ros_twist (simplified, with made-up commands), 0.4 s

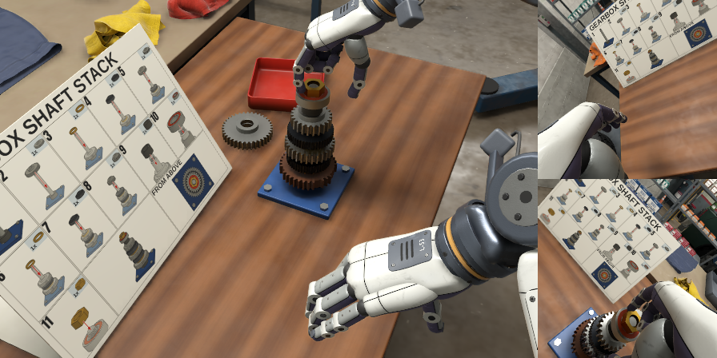R 625 -250 947, 0 0 -100, 100 2 0, 39, tips 15 12 124, 15 88 125, 7 44 74, -10 40 66, -22 39 59. L 543 120 929, 0 0 -100, -100 0 0, 96, tips 15 12 123, 21 -106 124, 4 -106 125, -13 -107 122, -28 -104 102. Base. Camera 600 469 1435, 11 -72 -69, -99 -16 0

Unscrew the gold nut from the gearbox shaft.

right_twist: {linear: {x: -0.045, y: -0.011, z: -0.001}, angular: {x: 0.00, y: 0.00, z: 0.00}}
right_gripper: {position: 0.035}
right_thumb: {thumb_x: 0.000, thumb_y: 0.000, thumb_z: 0.000}
right_index: {index_x: 0.000, index_y: -0.010, index_z: 0.000}
right_middle: {middle_x: 0.000, middle_y: 0.000, middle_z: 0.000}
right_ring: {ring_x: 0.000, ring_y: 0.000, ring_z: 0.000}
right_little: {little_x: 0.000, little_y: 0.000, little_z: 0.000}
left_twist: {linear: {x: 0.000, y: 0.000, z: 0.000}, angular: {x: 0.00, y: 0.00, z: 0.00}}
left_gripper: {position: 0.096}
left_thumb: {thumb_x: 0.000, thumb_y: 0.000, thumb_z: 0.000}
left_index: {index_x: 0.000, index_y: 0.000, index_z: 0.000}
left_middle: {middle_x: 0.000, middle_y: 0.000, middle_z: 0.000}
left_ring: {ring_x: 0.000, ring_y: 0.000, ring_z: 0.000}
left_little: {little_x: 0.000, little_y: 0.000, little_z: 0.000}
cmd_vel: {linear: {x: 0.000, y: 0.000}, angular: {z: 0.000}}
